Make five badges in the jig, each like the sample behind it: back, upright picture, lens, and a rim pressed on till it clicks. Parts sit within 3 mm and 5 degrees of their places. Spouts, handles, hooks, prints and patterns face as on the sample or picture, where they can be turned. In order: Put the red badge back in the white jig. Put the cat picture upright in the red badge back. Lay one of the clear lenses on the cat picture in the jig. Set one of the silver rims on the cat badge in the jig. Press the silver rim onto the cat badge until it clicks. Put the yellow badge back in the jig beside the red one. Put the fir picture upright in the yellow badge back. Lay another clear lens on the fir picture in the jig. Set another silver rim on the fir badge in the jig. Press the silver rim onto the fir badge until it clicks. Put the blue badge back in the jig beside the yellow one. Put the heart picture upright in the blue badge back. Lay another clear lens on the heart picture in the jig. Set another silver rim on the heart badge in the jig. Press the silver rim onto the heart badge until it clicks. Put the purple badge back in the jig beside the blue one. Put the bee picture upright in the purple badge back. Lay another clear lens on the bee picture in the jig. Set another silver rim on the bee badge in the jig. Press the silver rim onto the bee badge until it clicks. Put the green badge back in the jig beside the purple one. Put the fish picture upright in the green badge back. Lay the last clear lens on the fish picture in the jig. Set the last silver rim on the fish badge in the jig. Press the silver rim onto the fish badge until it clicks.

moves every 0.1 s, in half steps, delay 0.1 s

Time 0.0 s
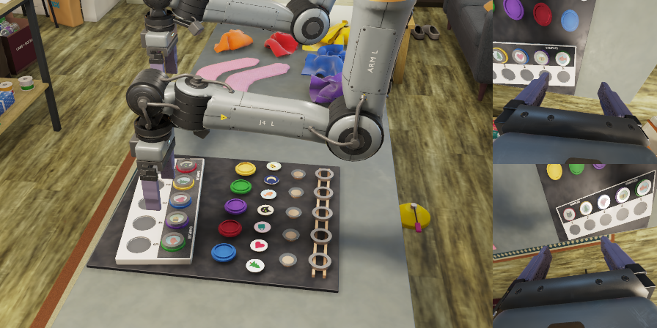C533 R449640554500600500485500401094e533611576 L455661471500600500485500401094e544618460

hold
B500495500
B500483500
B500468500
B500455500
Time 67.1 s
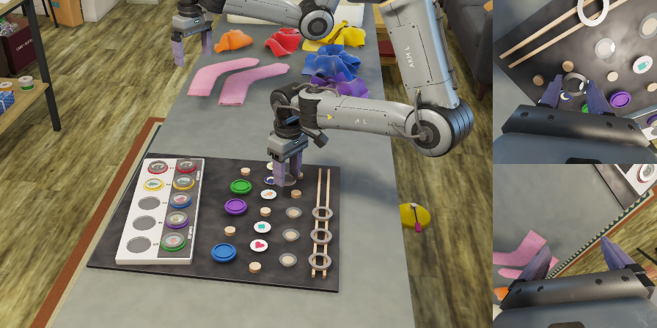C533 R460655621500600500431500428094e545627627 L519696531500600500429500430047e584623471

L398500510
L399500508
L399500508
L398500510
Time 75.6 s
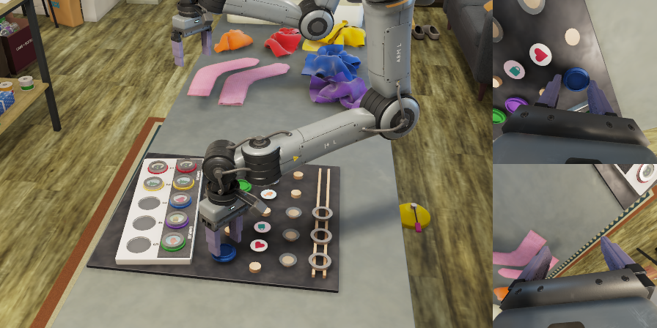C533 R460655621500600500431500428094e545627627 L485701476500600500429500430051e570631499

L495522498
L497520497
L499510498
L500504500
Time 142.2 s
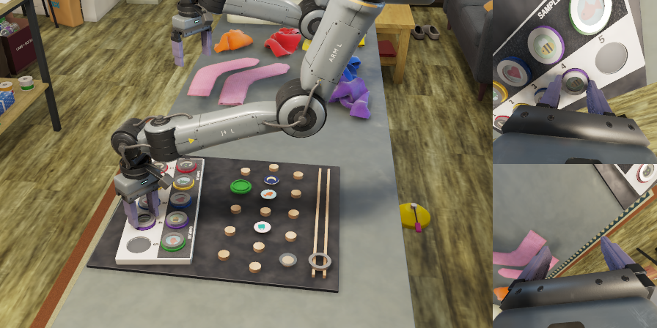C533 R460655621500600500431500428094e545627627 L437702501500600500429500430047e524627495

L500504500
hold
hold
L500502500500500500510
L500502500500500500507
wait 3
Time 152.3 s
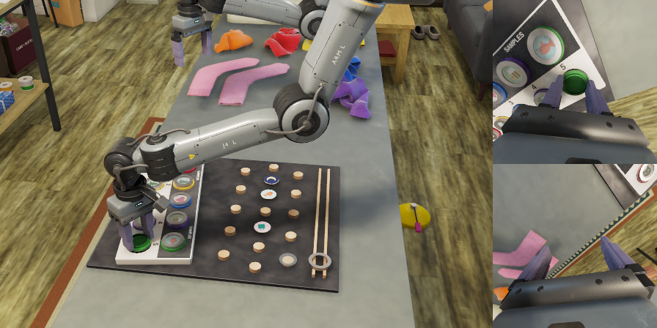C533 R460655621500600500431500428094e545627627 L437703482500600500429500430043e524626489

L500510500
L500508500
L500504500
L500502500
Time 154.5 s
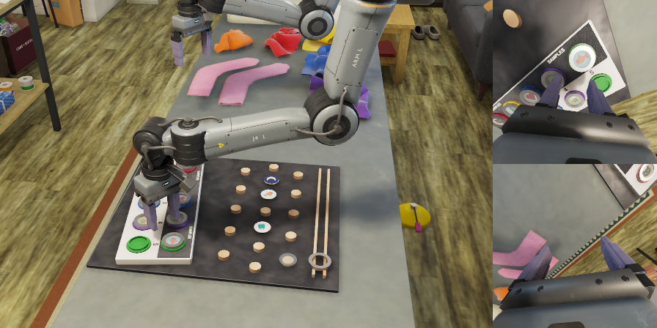C533 R460655621500600500431500428094e545627627 L453696492499600500425499434049e539631494

L587502556501508497500
L587502556502506499500
L589500556500506500500
L589500556500506500500
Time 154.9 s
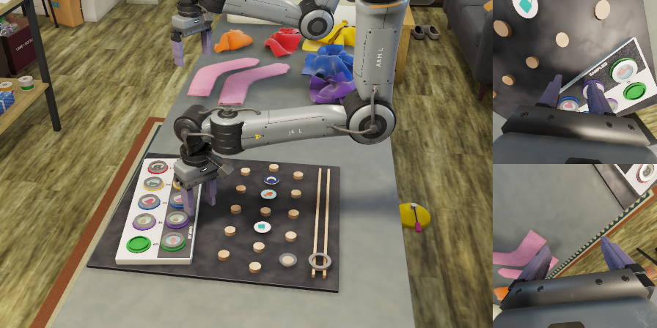C533 R460655621500600500431500428094e545627627 L472696505500600500421500438049e559632497

L587502556500506500500
L587502556501506497500
L587502556501508497500
L585504555500508500500
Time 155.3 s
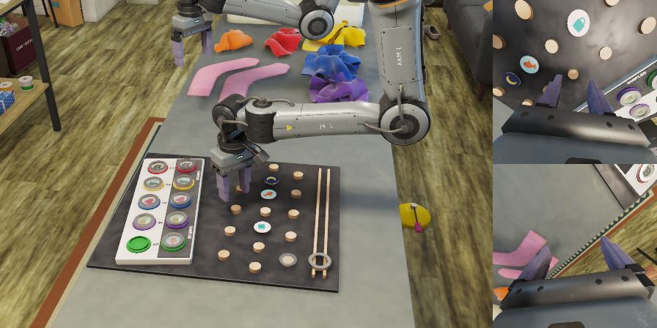C533 R460655621500600500431500428094e545627627 L492696517500600500418500442049e575630492

L581512550500506500500
L573520545502506499500
L549528532502506499500
L527530516
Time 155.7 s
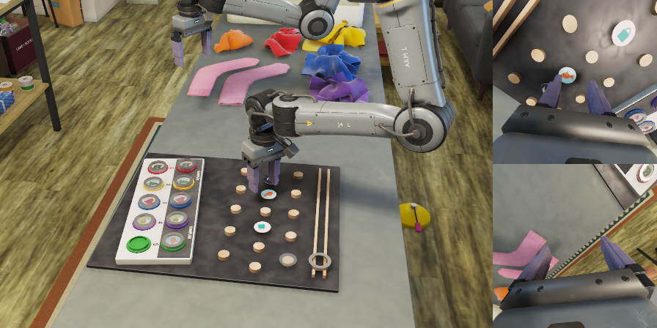C533 R460655621500600500431500428094e545627627 L509699528500600500416500446049e581626479

L509522507
L503514503
hold
hold
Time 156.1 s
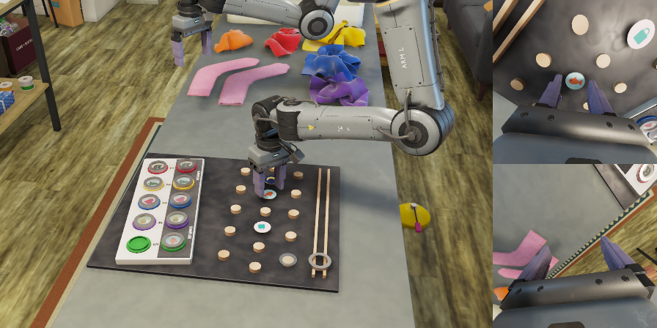C533 R460655621500600500431500428094e545627627 L511704529500600500415500447049e579626475

hold
hold
L500510500
L500518500
L498516501
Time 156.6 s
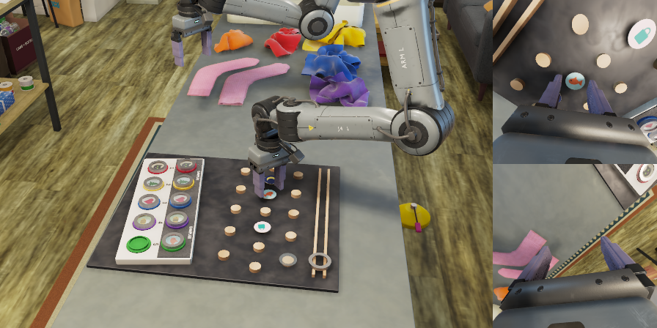C533 R460655621500600500431500428094e545627627 L511704529500600500415500447049e579626475

L498508501500502500500
L500504500
hold
hold
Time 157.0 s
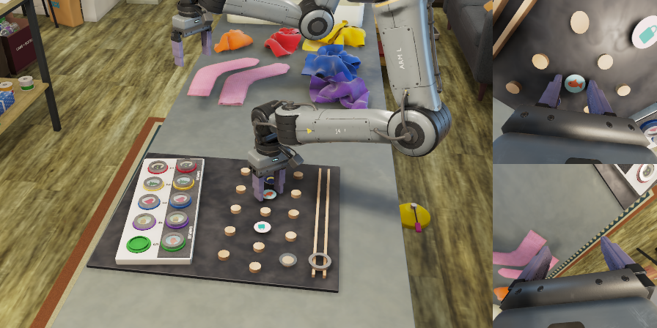C533 R460655621500600500431500428094e545627627 L511707530500600500415500448049e578626475

L500500500500500500489
hold
hold
hold
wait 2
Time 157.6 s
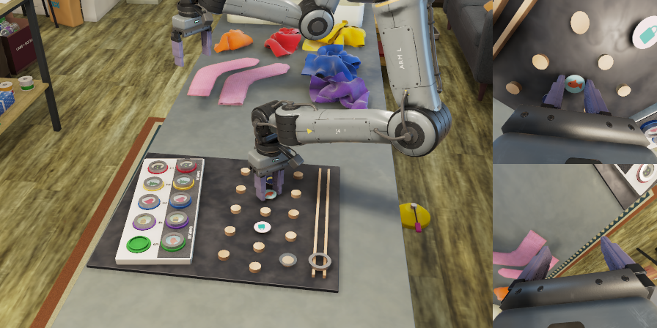C533 R460655621500600500431500428094e545627627 L511707530500600500415500448038e578626475

hold
hold
L499488498500496500500
L497474497500492500500
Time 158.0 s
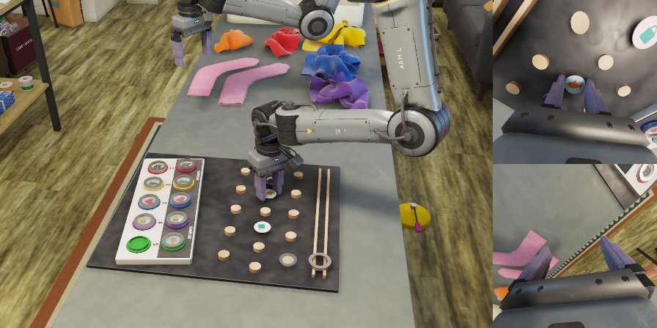C533 R460655621500600500431500428094e545627627 L511707530500600500415500448038e578626475

L482462489500484500500
L460458478500476500500
L438464462500472500500
L421476449500470500500
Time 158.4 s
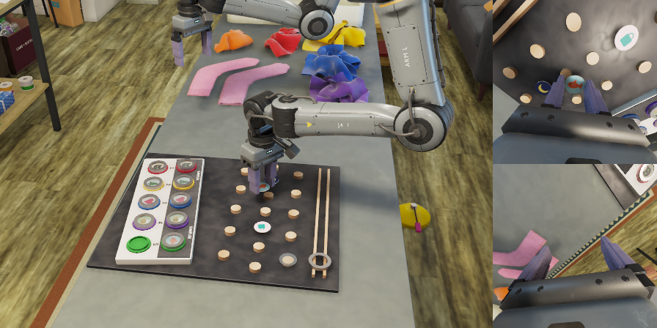C533 R460655621500600500431500428094e545627627 L505698526500600500423500436038e581626480

L413488444498470501500
L411496444498470501500
L408498443500470500500
L408498443500470500500
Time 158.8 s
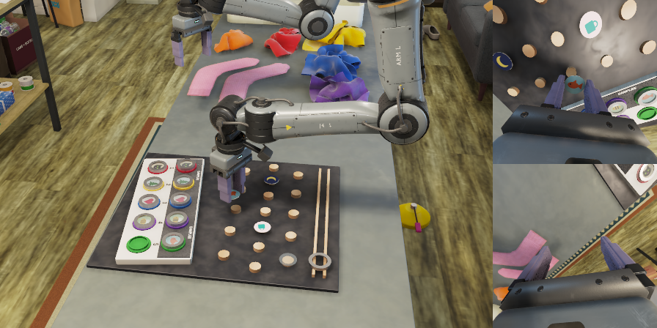C533 R460655621500600500431500428094e545627627 L486696513500600500440500420038e575630493

L411500444498470501500
L412500442498470501500
L410498442498470501500
L411498444498470501500
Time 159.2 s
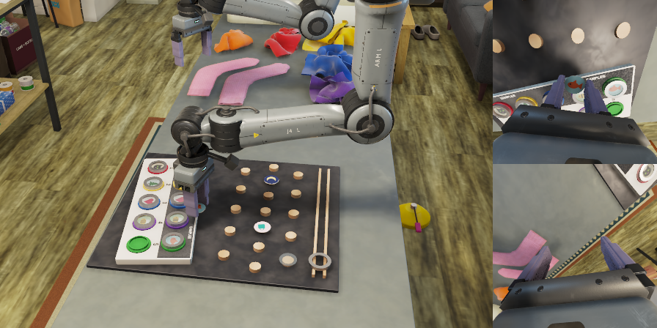C533 R460655621500600500431500428094e545627627 L466696501501600500460501408038e558632497

L410500442499470503500
L413504444501470502500
L418510448500470500500
L427516454498472501500
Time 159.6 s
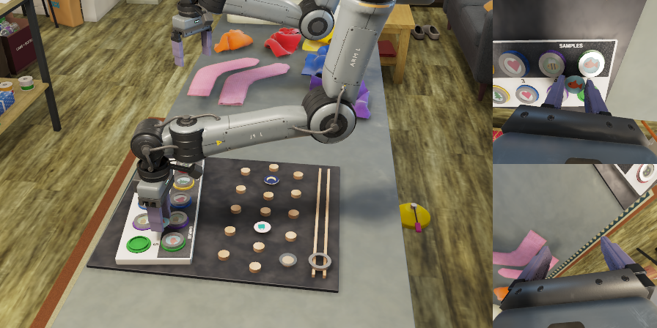C533 R460655621500600500431500428094e545627627 L447697489500600501482501402038e538631496

L448522467498478501500
L472526480500484500500
L489524493501490502500
L497514499
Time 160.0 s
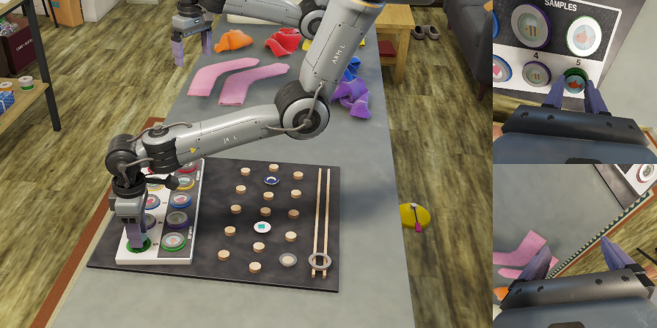C533 R460655621500600500431500428094e545627627 L437702482501600500498500400038e524627493

L502506499
L500502500
hold
hold
L500500500500500500509
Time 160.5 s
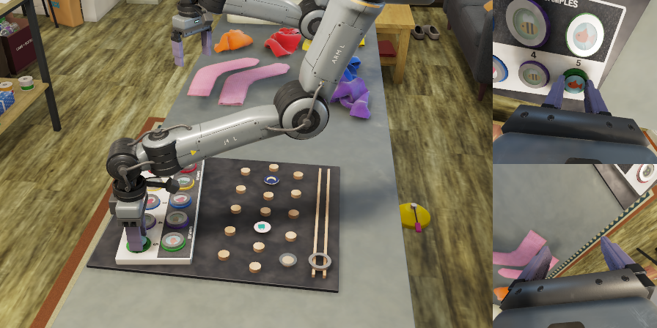C533 R460655621500600500431500428094e545627627 L437703482500600500498500400038e524627493

hold
hold
hold
hold
hold
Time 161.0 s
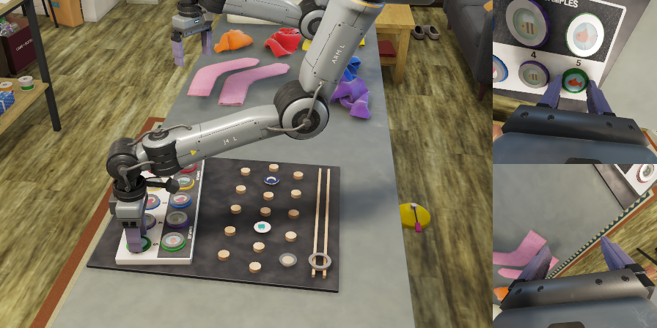C533 R460655621500600500431500428094e545627627 L437703482500600500499500400047e524627493

hold
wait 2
L502488499500502500500
L504476499500504500500
L504484499500504500500
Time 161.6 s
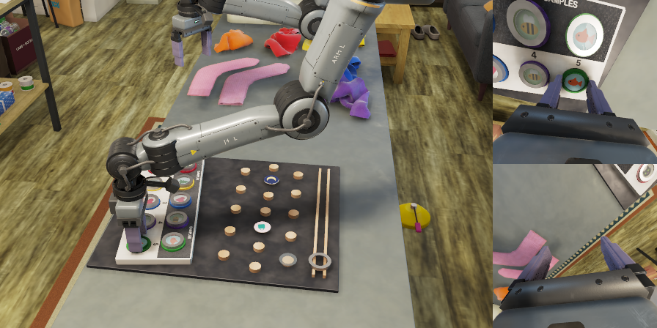C533 R460655621500600500431500428094e545627627 L437702482500600500498500400047e525627493

L503496501e501500491
L501500502e497498484
Le494496483
hold
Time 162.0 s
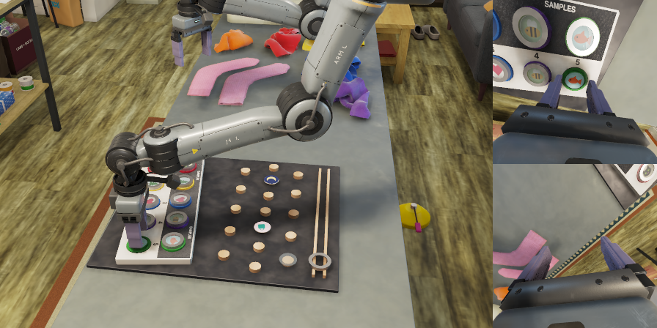C533 R460655621500600500431500428094e545627627 L437700482500600500496500400047e525627491

L512494498500506500500e507502489
L540484494500516500500
L572480488500522500500
L598486489501526497500
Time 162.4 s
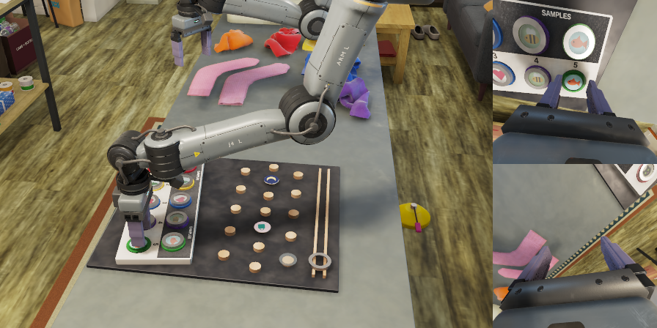C533 R459655621500600500431500428094e545627627 L441698481499600500490500400047e529628489

L609492485501526497500
L613498484500526500500
L613502484500526500500
L613502484499528498500
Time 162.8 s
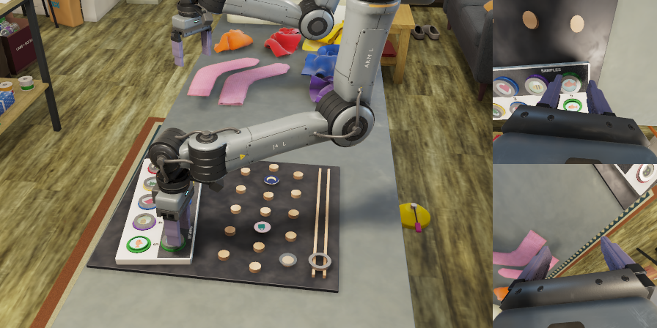C533 R460655621500600500431500428094e545627627 L463696478499600500471500404047e549632495

L611500485499528498500
L611500485500526500500
L611502485500524500500
L609504485499526498500
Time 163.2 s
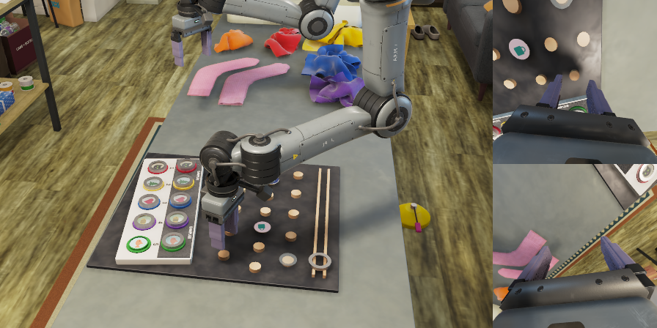C533 R460655621500600500431500428094e545627627 L488696475499600500452500412047e569631502

L605506485501526497500e563484516
L599512487502526499500e567478492
L580520487500524500500e575476461
L554528492500518500500e566476441
